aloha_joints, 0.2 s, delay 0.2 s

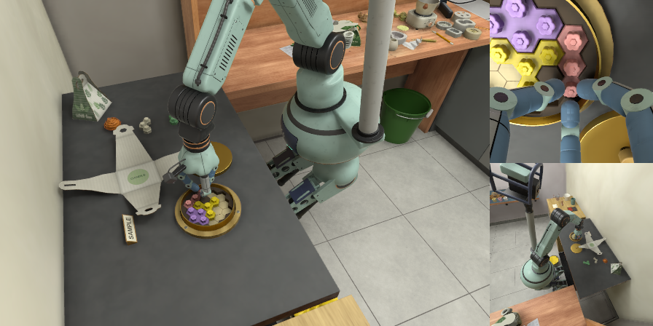R joints -35 22 104 -10 45 126, 383 270 36, 1 -1 -100, 9 -100 1, 14, tips 0 -16 146, 12 7 146, -13 6 146. Torso joints 162. Base. Camera 445 844 706, -20 -67 -71, -96 29 0
[-0.605, 0.391, 1.810, -0.181, 0.785, 2.200, 0.10, 0.000, -0.016, 0.146, 0.012, 0.007, 0.146, -0.013, 0.006, 0.146, 0.162, 0.000, 0.000, 0.000]

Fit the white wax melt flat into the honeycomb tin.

[-0.606, 0.387, 1.809, -0.180, 0.790, 2.200, 0.10, 0.000, -0.015, 0.146, 0.013, 0.007, 0.146, -0.013, 0.006, 0.146, 0.162, 0.000, 0.000, 0.000]
